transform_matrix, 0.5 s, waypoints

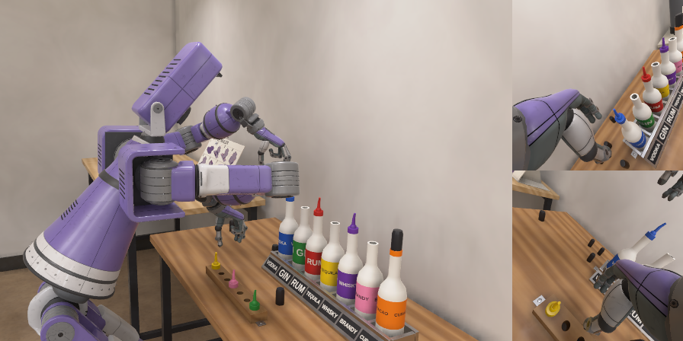R 357 50 142, 0 0 -100, 97 25 0, 56, tips 15 11 124, 24 82 126, 6 82 125, -10 40 66. L 542 105 363, 0 -1 -100, -91 42 -1, 52, tips 15 -13 124, 24 -80 126, 6 -81 126, -10 -40 66. Base. Camera -205 -1298 703, 43 88 -22, 90 -43 2
right matrix: -0.246 0.969 -0.003 0.357 0.969 0.246 0.000 0.050 0.000 -0.003 -1.000 0.142; gripper: 0.056; thumb: 0.015 0.011 0.124; index: 0.024 0.082 0.126; middle: 0.006 0.082 0.125; ring: -0.010 0.040 0.066
left matrix: -0.424 -0.905 0.005 0.542 -0.905 0.424 -0.007 0.105 0.004 -0.007 -1.000 0.363; gripper: 0.052; thumb: 0.015 -0.013 0.124; index: 0.024 -0.080 0.126; middle: 0.006 -0.081 0.126; ring: -0.010 -0.040 0.066
base: 0.000 0.000 0.000

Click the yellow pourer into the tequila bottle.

right matrix: -0.271 0.963 -0.002 0.329 0.963 0.271 0.003 0.103 0.004 -0.001 -1.000 0.107; middle: 0.006 0.083 0.125; ring: -0.010 0.041 0.065
left matrix: -0.330 -0.944 0.004 0.519 -0.944 0.330 0.000 0.225 -0.001 -0.004 -1.000 0.365; gripper: 0.053; ring: -0.010 -0.041 0.065
